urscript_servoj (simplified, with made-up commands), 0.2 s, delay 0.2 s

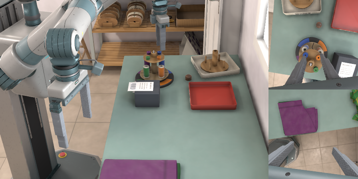R joints 130 -11 99 88 50 91 105, 515 -506 366, 0 0 -100, 0 -100 0, 128. L joints 125 69 -111 122 -74 93 86, 467 391 187, 0 0 -100, 59 -81 0, 46. Torso joints 569. Base. Camera 1014 -1248 1031, -33 78 -53, 93 36 -5
right: servoj([2.2769, -0.1917, 1.7243, 1.5429, 0.8809, 1.5948, 1.8365])
right: rq_move(0)
left: servoj([2.1802, 1.2082, -1.9451, 2.1220, -1.2938, 1.6276, 1.5077])
left: rq_move(163)
set_torso([0.569])
set_base([0.000, 0.000, 0.0000])

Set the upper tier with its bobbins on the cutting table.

right: servoj([2.2770, -0.1914, 1.7242, 1.5415, 0.8809, 1.5955, 1.8375])
left: servoj([2.2025, 1.2472, -1.9415, 2.2166, -1.2744, 1.6405, 1.2556])
set_base([0.000, 0.000, -0.0004])
